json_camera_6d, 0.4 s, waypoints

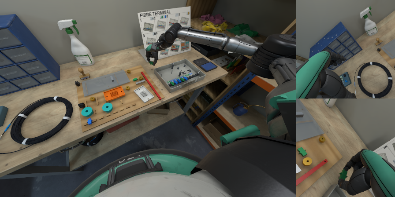R 23 -226 615, 2 52 85, -73 -58 37, 10, tips 15 29 124, 15 64 125, 6 45 63, -10 43 56, -22 41 51. L -463 -77 122, -1 57 82, 45 73 -51, 96, tips 15 12 123, 21 -106 124, 4 -106 125, -13 -107 122, -28 -104 102. Base. Head -18 52. Camera 1365, 2 -57 -82
{"right": {"position": [0.023, -0.226, 0.615], "rotation": [-0.688, 0.623, -0.372, -0.725, -0.580, 0.371], "gripper": 0.010, "thumb": [0.015, 0.029, 0.124], "index": [0.015, 0.064, 0.125], "middle": [0.006, 0.045, 0.063], "ring": [-0.010, 0.043, 0.056], "little": [-0.022, 0.041, 0.051]}, "left": {"position": [-0.463, -0.077, 0.122], "rotation": [0.891, -0.367, 0.267, 0.454, 0.734, -0.505], "gripper": 0.096, "thumb": [0.015, 0.012, 0.123], "index": [0.021, -0.106, 0.124], "middle": [0.004, -0.106, 0.125], "ring": [-0.013, -0.107, 0.122], "little": [-0.028, -0.104, 0.102]}, "base": [0.000, 0.000, 0.000], "head": [-0.307, 0.906]}

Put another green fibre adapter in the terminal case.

{"right": {"position": [0.186, -0.192, 0.596], "rotation": [-0.827, 0.533, -0.178, -0.550, -0.701, 0.454], "gripper": 0.000, "thumb": [0.016, 0.044, 0.120], "index": [0.017, 0.050, 0.121], "middle": [0.006, 0.045, 0.063], "ring": [-0.010, 0.043, 0.056], "little": [-0.022, 0.041, 0.051]}, "left": {"position": [-0.464, -0.077, 0.122], "rotation": [0.891, -0.367, 0.268, 0.454, 0.734, -0.505], "gripper": 0.096, "thumb": [0.015, 0.012, 0.123], "index": [0.021, -0.106, 0.124], "middle": [0.004, -0.106, 0.125], "ring": [-0.013, -0.107, 0.122], "little": [-0.028, -0.104, 0.102]}, "base": [0.000, 0.000, 0.000], "head": [-0.307, 0.906]}
